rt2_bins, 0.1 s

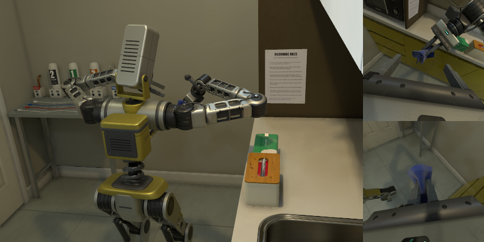R 381 -117 179, 42 57 -71, 90 -37 24, 16. L 352 -1 260, 31 -81 -50, -94 -35 0, 110. Base. Camera -1414 -750 881, 87 32 -38, 32 -94 -8

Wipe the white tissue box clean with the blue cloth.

0 128 128 128 128 128 128 235 128 128 128 128 128 128 0 108 128 128
